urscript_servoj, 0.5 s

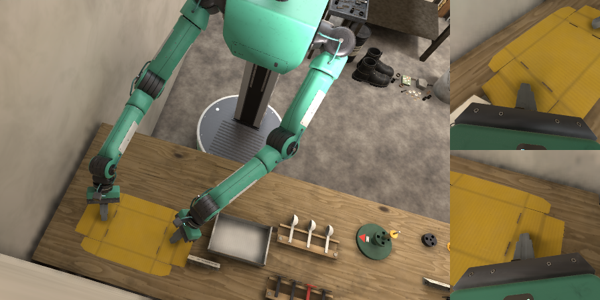R joints 52 16 -24 43 -139 50 -36, 888 -296 837, 62 21 -75, 50 -84 18, 0. L joints 55 -4 -40 39 -146 46 -22, 859 -23 837, 57 -35 -74, -68 -71 -19, 0. Torso joints 677. Base. Camera 1045 135 2097, -43 -9 -90, -39 92 9
servoj([0.9068, 0.2821, -0.4271, 0.7430, -2.4187, 0.8802, -0.6221]) # right
rq_move(255) # right
servoj([0.9626, -0.0657, -0.7028, 0.6847, -2.5445, 0.8065, -0.3888]) # left
rq_move(255) # left
set_torso([0.677])
set_base([0.000, 0.000, 0.0000])

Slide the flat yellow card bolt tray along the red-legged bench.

servoj([0.8209, 0.3360, -0.4241, 0.8997, -2.4283, 0.9317, -0.5630]) # right
servoj([0.9030, -0.0165, -0.7730, 0.8479, -2.5817, 0.8626, -0.2683]) # left
rq_move(254) # left
set_torso([0.676])
set_base([0.000, 0.000, -0.0003])
